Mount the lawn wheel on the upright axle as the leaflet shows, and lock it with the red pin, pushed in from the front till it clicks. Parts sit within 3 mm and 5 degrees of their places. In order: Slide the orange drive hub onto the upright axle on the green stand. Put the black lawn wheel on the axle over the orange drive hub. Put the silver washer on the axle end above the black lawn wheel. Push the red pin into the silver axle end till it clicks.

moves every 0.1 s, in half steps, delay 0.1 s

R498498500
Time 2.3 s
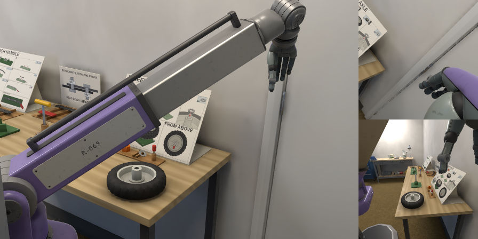C520 R569569519500600500525500597093t515490622i521603619m504605623r487605619l472601598e546531484

B499502504
B496506514
B491512528
B486517542
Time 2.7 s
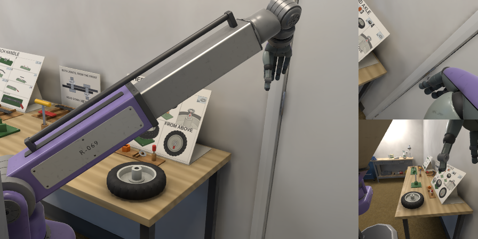C520 R565569523500600500522500598093t515490622i521603619m504605623r487605619l472601598e543531487

B483521553
B480525562
B478528569
B477529572
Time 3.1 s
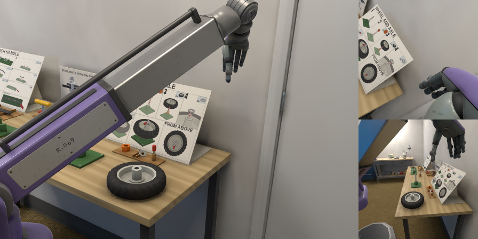C520 R535569543500600500505500600093t515490622i521603619m504605623r487605619l472601598e522531502

B476529572
B477528571
B479526565
B481523558
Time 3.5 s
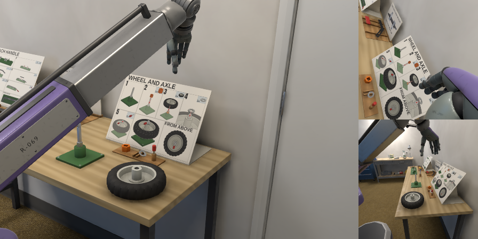C520 R492568560500600500484500599093t515490622i521603619m504605623r487605619l472601598e489531517

B485519546
B489514535
B494508521
hold
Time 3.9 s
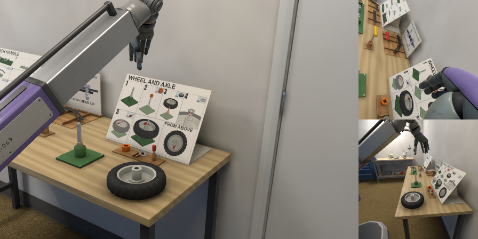C520 R466568566500600500471500596093t515490622i521603619m504605623r487605619l472601598e465531524

hold
hold
hold
hold
Rm500498500
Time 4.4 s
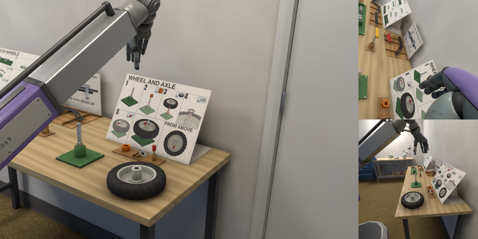C520 R465568566500600500471500596093t515490622i521603619m504605623r487605619l472601598e463531524

Ri498500500m500480500r500490503l500497501
Ri496500500m500457492r500466500l501481506
Ri495500500m502441473r502439482l505453501
Rm502454468r503441465l509439479
Rm502476477r505461460l509452470
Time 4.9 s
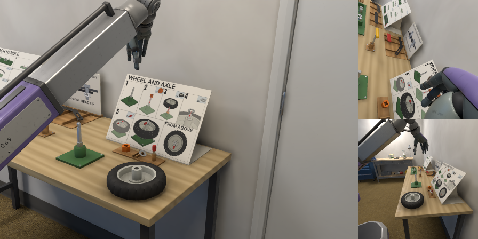C520 R465568566500600500471500596078t515490622i518603619m504563616r486571620l473581605e463531524

Ri499500500m501492490r503485473l507476472
Rm500496493l503493486
Rt500501500r500499495l502498493
R498518508500504502500t500504500i500496501
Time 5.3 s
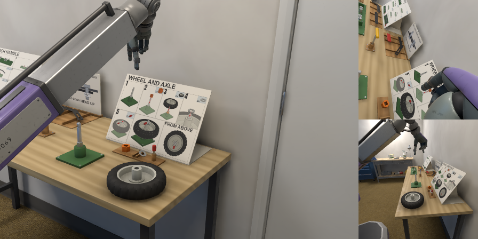C520 R465568566500600500471500596066t515490622i516603619m506538591r491532580l481533574e463531524

R495548519500508506500t500508500i500493502
R494574532499512512500t500510500i500491503
R492588539500516515500t500511500i500493502
R492594541500518515500t500511500i500494502
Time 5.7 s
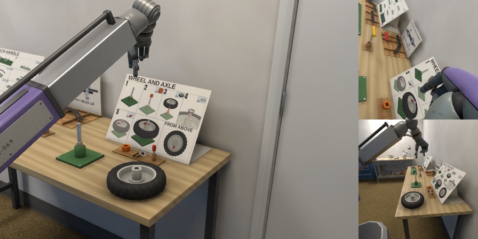C520 R464577570495600500475499597055t515497622i516597620m506537587r491532579l482532571e463539527

R490596541500518515500t500511500i500493501
R490598541500518515500t500510500i499491501
R492596541501518513500t500507500i499490501
R492596541499518512500t500506500i500491501
